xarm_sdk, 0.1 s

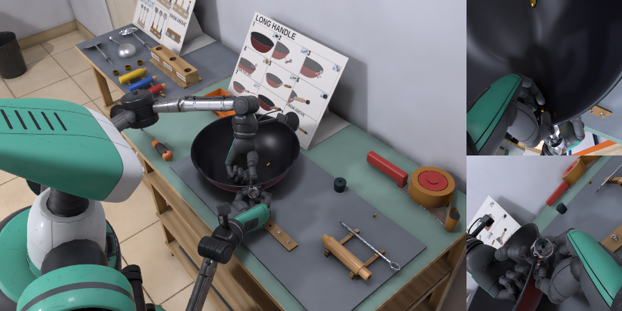R 520 116 73, 22 97 -13, 96 -24 -13, 0, tips 17 35 106, 19 54 108, 6 44 65, -10 42 58, -21 41 52. L 517 118 76, -21 -90 -38, 18 -42 89, 5, tips 18 -32 107, 18 -62 108, 6 -43 74, -10 -40 66, -22 -38 59. Base. Camera 297 -659 952, 17 71 -68, 95 -30 -8
right.set_servo_cartesian([520.0, 116.5, 73.2, -136.5, -79.5, 33.2])
right.set_gripper_position(0)
right.move_thumb(17.5, 35.1, 106.1)
right.move_index(19.2, 54.0, 107.5)
right.move_middle(6.3, 43.9, 65.1)
right.move_ring(-10.0, 42.4, 57.8)
right.move_little(-21.3, 40.8, 52.5)
left.set_servo_cartesian([517.2, 117.7, 76.1, 113.1, 14.2, -7.0])
left.set_gripper_position(46)
left.move_thumb(17.7, -32.3, 106.6)
left.move_index(18.3, -61.7, 107.6)
left.move_middle(6.4, -43.4, 73.9)
left.move_ring(-9.8, -40.0, 65.7)
left.move_little(-21.6, -38.4, 59.4)
base.move(0.0, 0.0, 0.0)

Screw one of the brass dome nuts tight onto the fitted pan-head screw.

right.set_servo_cartesian([519.8, 118.3, 73.7, -137.0, -79.4, 33.8])
right.move_thumb(18.7, 39.4, 104.4)
right.move_index(19.7, 50.5, 106.2)
right.move_ring(-10.0, 42.6, 57.7)
right.move_little(-21.0, 40.9, 52.4)
left.set_servo_cartesian([514.6, 116.3, 75.7, 113.0, 16.0, -7.0])
left.set_gripper_position(54)
left.move_thumb(18.1, -32.5, 106.6)
left.move_index(17.9, -62.5, 108.9)
left.move_middle(6.3, -43.1, 73.4)
left.move_little(-21.4, -38.4, 59.5)
